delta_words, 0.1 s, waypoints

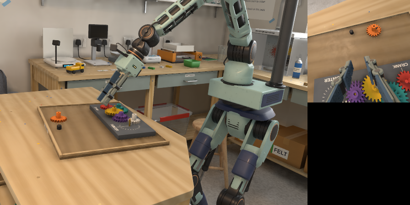R -153 333 1134, -52 81 -28, -48 -1 88, 32. Camera 441, 2 28 96, 100 -8 0

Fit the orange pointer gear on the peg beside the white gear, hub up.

R left 78 away 8 tipnear 1 cw 2 tipleft 1
